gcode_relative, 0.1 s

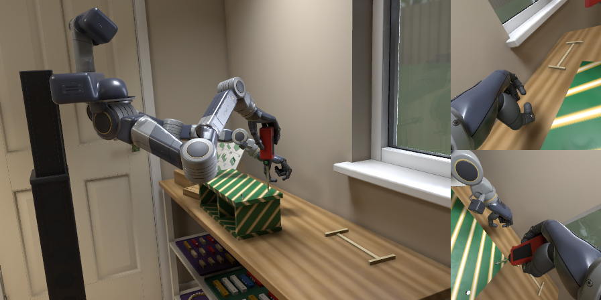R 561 -214 1077, 13 -4 -99, 93 35 11, 36, tips 0 20 123, 22 67 125, 6 75 126, -11 79 122, -27 68 109. L 680 -114 898, 6 -31 -95, -77 59 -24, 8, tips 18 -30 107, 18 -64 108, 6 -43 74, -10 -40 66, -22 -39 59. Base. Camera -62 -1394 1330, 37 91 -20, 92 -39 -6

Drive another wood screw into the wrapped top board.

T1 G91 G1 X-0.1 Y0.0 Z-2.0 A0.0 B0.0 C0.0 S20.4
T1 M100 (thumb) -1.3 2.2 -1.1
T1 M100 (index) -0.1 -2.6 -1.0
T1 M100 (middle) 0.7 -1.6 -1.9
T2 G91 G1 X0.0 Y0.0 Z0.0 A0.0 B0.0 C0.0 S8.2
